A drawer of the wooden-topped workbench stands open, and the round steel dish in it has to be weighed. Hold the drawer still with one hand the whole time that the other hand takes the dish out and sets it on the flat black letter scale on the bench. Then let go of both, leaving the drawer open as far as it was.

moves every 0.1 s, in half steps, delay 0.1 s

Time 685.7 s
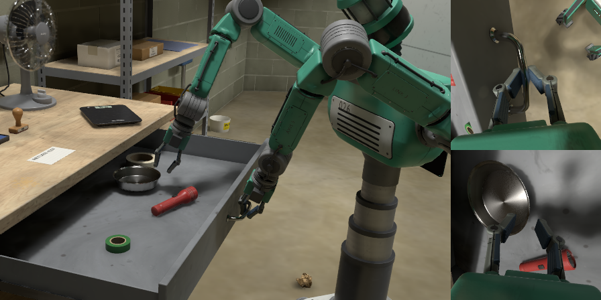C520 R460660641463593501593537497034e519538673 L527666582476590537593532483008e569543531

R487550498
R499540497
R501528498
R501512498
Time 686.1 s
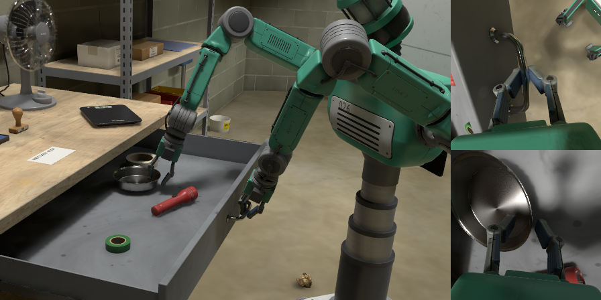C520 R457670640466594501594534499034e513549673 L527666582476590537593532483008e569543531

hold
hold
R504496500
R504496500500500500466
hold
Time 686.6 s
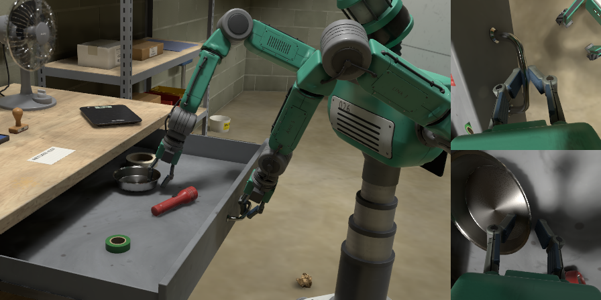C520 R457671640466594501594534499034e512550672 L527666582476590537593532483008e569543531

R503496499
hold
hold
hold
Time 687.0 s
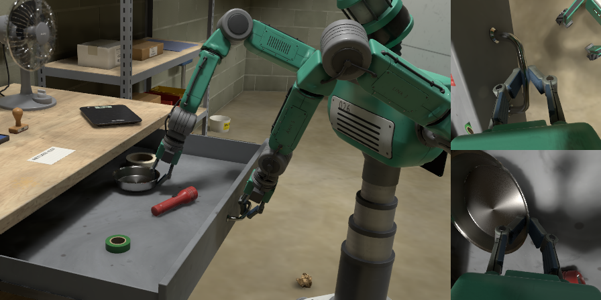C520 R457672640466594501594534499006e512550672 L527666582476590537593532483008e569543531

R502494501499500502500
R506488501499500506500
R511480501500500513500e515478465
R521470501500500518500e522468464
R536462504500502522500e516470503
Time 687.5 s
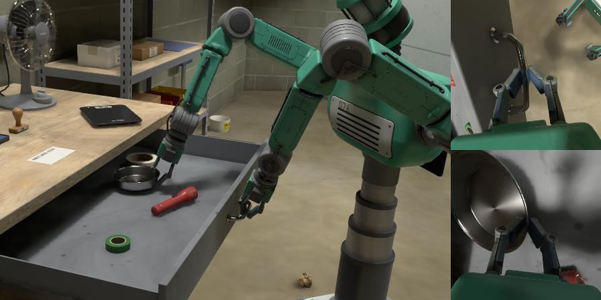C520 R457670640462592500592538499006e514547669 L527666582476590537593532483008e569543531

R560454509502502528500e509474555
R579446511500500533500e506480576
R582434513499498530500e515470565
R571424514499498521500
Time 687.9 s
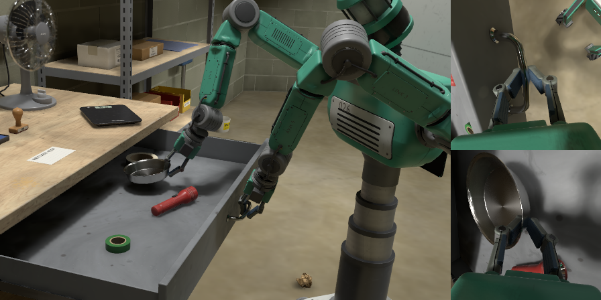C520 R471660643443582501582557499006e518539680 L527666582476590537593532483008e569543531

R548410516501500512500
R526396519
R514388522
R508386524
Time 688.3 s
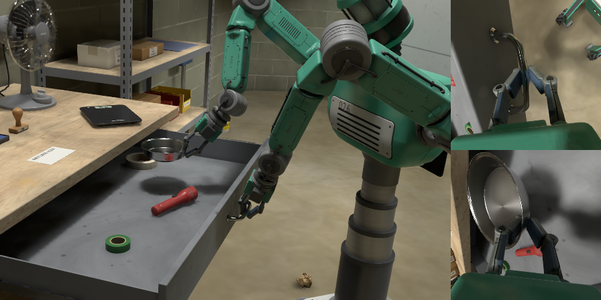C520 R479645646438578500578562499006e526528686 L527666582476590537593532483008e569543531

R498388528
R485394535
R463416549
R442440561
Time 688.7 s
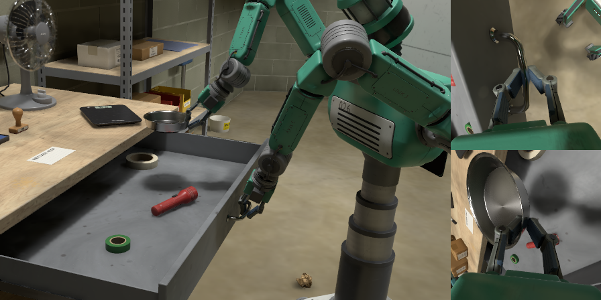C520 R479623652438578500578562499006e546512690 L527666582476590537593532483008e569543531

R427468569
R420488570
R419498572
R419500572
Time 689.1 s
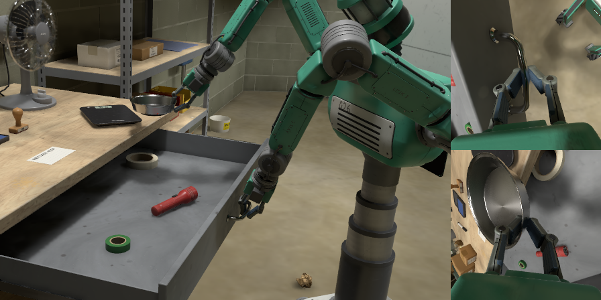C520 R465616666438579500579562499006e549510692 L527666582476590537593532483008e569543531

R420500570e457526479
R419500567e452538512
R415502566
R419508567
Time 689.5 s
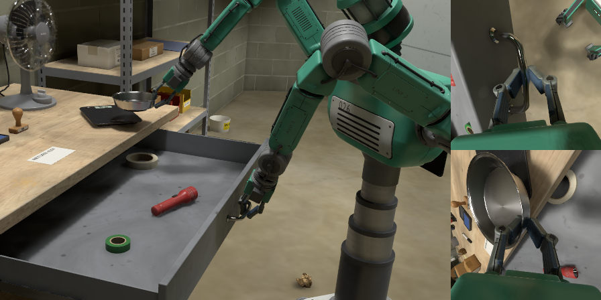C520 R445618682438579501579562499006e539519698 L527666582476590537593532483008e569543531

R428516556
R442522538
R459522520
R473516509
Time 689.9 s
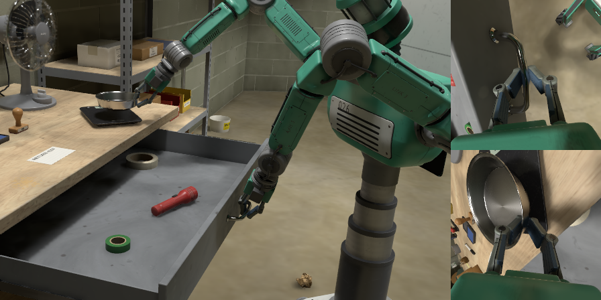C520 R431622692438579500579562499006e532529709 L527666582476590537593532482008e569543531

R488506501
hold
hold
hold
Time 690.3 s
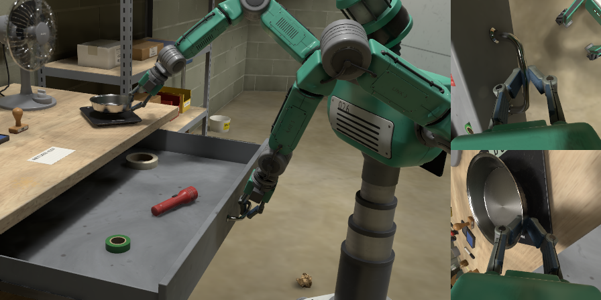C520 R427626694438578501578562499006e529533710 L527666582476590537593532482008e569543531

hold
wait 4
R504494497
R504498497
R504502497
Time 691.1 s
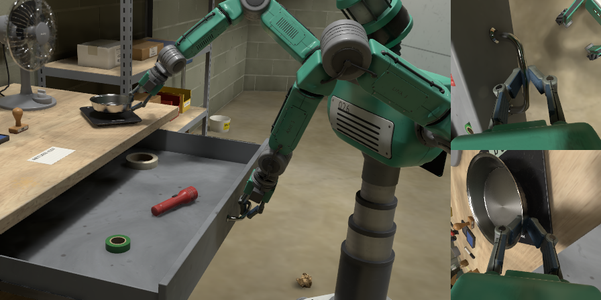C520 R427626693438578501578562499006e529533710 L527666582476590537593532482008e569543531

R504506500
R504504500
R505504498
R504504497
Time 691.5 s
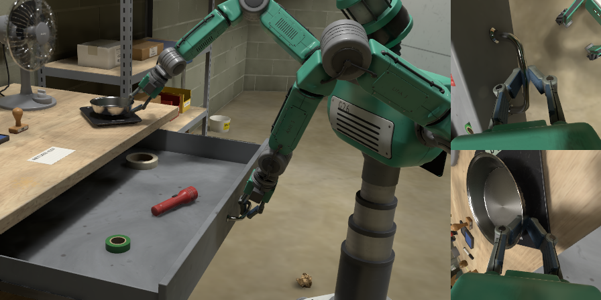C520 R427628694438578501578562499006e528533708 L527666582476590537593532482008e569543531

R504504497
R503504499
R504506500
R504510500
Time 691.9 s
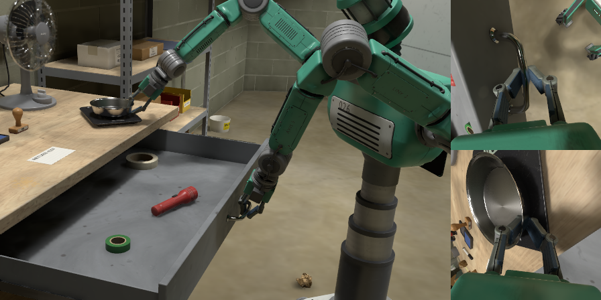C520 R427629693437578501578563499006e527533706 L527666582476590537593532483008e569543531

R503496499500500500500 L503498499500500500500
R503494499
hold
hold
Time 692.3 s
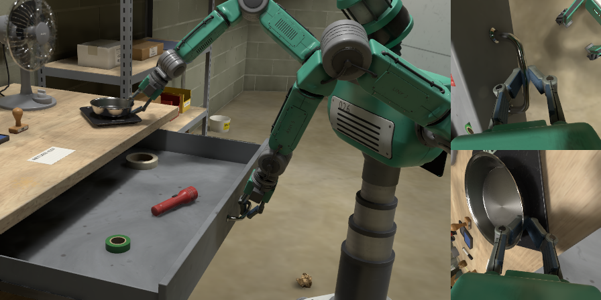C520 R427629693437578500578563499006e527533706 L527666582476590537593532482008e569543531

hold
hold
R503496499500500500518
hold
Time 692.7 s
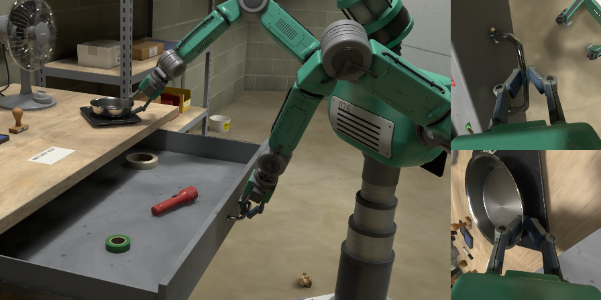C520 R427629693437578500578563499006e527533706 L527666582476590537593532482008e569543531

hold
hold
hold
hold
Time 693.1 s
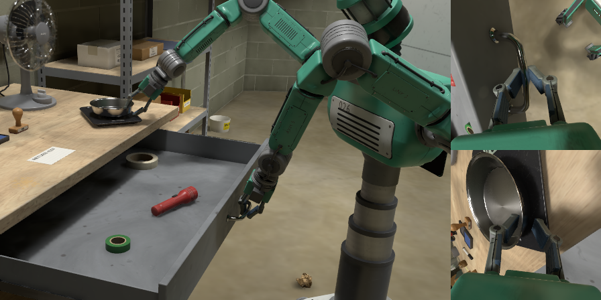C520 R427629693438578500578562499024e527533707 L527666582476590537593532482008e569543531

R507488499
R510472498
R514452498
R519436498
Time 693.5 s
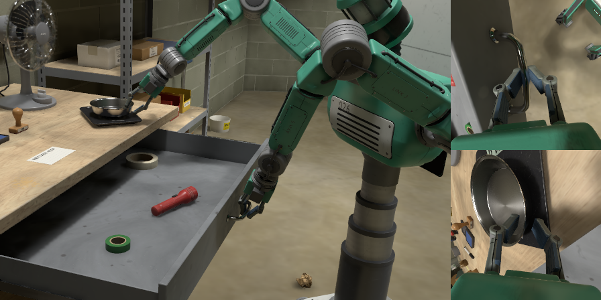C520 R428626694437578501578563499024e529532708 L527666582476590537593532482008e569543531

R519440498
R512464497
hold
hold
